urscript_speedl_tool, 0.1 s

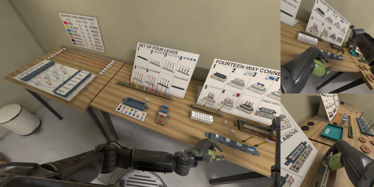R 720 588 257, 19 88 43, 92 -1 -38, 7, tips 15 31 124, 16 63 125, 6 44 66, -10 42 59, -21 41 53. L 367 569 132, 89 38 -26, -28 0 -96, 6, tips 15 -32 124, 15 -63 125, 7 -43 74, -10 -40 66, -22 -39 59. Base. Head 6 49. Camera 1427, 0 75 66, 100 0 0

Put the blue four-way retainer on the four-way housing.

speedl(in_tool([0.001, 0.001, -0.004, 0.00, 0.00, 0.00]), a=5) # right
rq_move(255) # right
set_thumb([0.000, 0.000, 0.000]) # right
set_index([0.000, 0.000, 0.000]) # right
set_middle([0.000, 0.000, 0.000]) # right
set_ring([0.000, 0.000, 0.000]) # right
set_little([0.000, 0.000, 0.000]) # right
speedl(in_tool([0.000, 0.000, 0.000, 0.00, 0.00, 0.00]), a=5) # left
rq_move(237) # left
set_thumb([0.000, 0.000, 0.000]) # left
set_index([0.000, 0.000, 0.000]) # left
set_middle([0.000, 0.000, 0.000]) # left
set_ring([0.000, 0.000, 0.000]) # left
set_little([0.000, 0.000, 0.000]) # left
set_base([0.000, 0.000, 0.00])
set_head([0.00, 0.00])
